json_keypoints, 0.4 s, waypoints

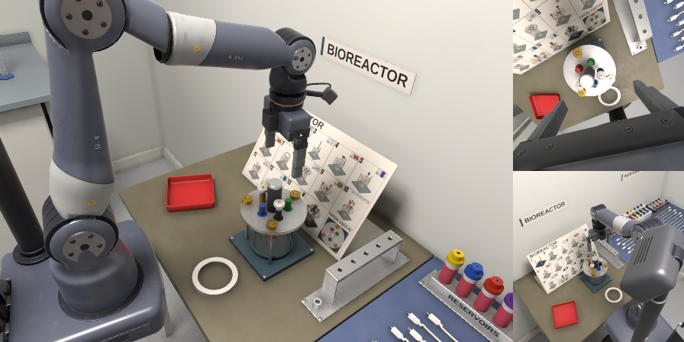R 469 13 314, 0 0 -100, 0 -100 0, 110. Base. Camera 132 -557 772, 35 72 -60, 91 -42 2
{"arm": {"points": [469.2, 13.1, 434.2, 469.2, 77.9, 314.1, 469.1, -52.1, 314.3]}, "base": [0.0, 0.0, 0.000]}

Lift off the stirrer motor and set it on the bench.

{"arm": {"points": [471.9, 29.8, 398.8, 466.3, 74.7, 278.9, 475.5, -14.9, 278.7]}, "base": [0.0, 0.2, 0.000]}
